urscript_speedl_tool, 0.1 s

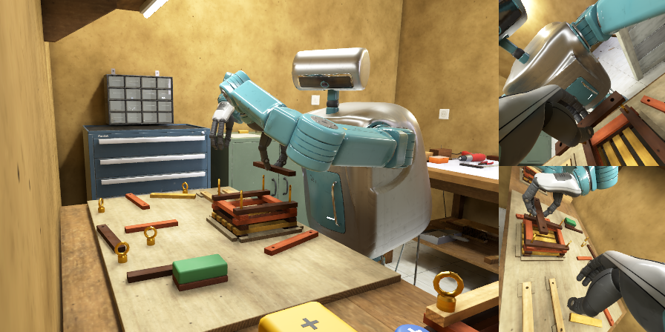R -81 140 1166, 0 100 0, -38 0 -92, 35, tips 15 22 124, 21 72 125, 4 72 125. L 65 168 957, -1 100 0, -86 -1 -52, 18, tips 15 -31 123, 21 -63 125, 4 -64 125. Base. Camera 338, 0 18 98, 100 -1 0

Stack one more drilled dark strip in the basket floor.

speedl(in_tool([0.000, 0.000, 0.000, 0.00, 0.00, 0.00]), a=5) # right
rq_move(161) # right
set_thumb([0.000, 0.000, 0.000]) # right
set_index([0.000, 0.000, 0.000]) # right
set_middle([0.000, 0.000, 0.000]) # right
speedl(in_tool([0.013, -0.016, 0.042, -0.02, 0.00, 0.13]), a=5) # left
rq_move(248) # left
set_thumb([0.000, 0.000, 0.000]) # left
set_index([0.000, 0.000, 0.000]) # left
set_middle([0.000, 0.000, 0.000]) # left
set_base([0.000, 0.000, 0.00])
